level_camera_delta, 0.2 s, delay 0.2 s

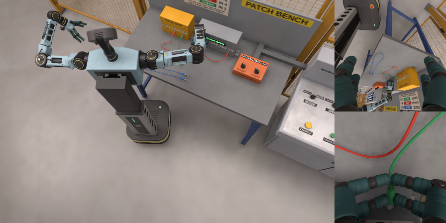R 51 1712 1135, 1 100 2, -91 0 41, 0, tips 19 -6 109, 19 8 109, -19 11 109, -19 -10 108. L -801 1456 1152, 52 85 -1, 2 0 100, 112, tips 19 66 131, 19 -66 131, -19 -66 131, -19 66 131. Base. Camera 2659, -11 94 33, 99 12 0

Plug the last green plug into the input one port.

R499501496500501500500t500510491i500485487m500485487r500513489 L502500503500500500500t500500500i500500500m500500500r500500500 B500500500
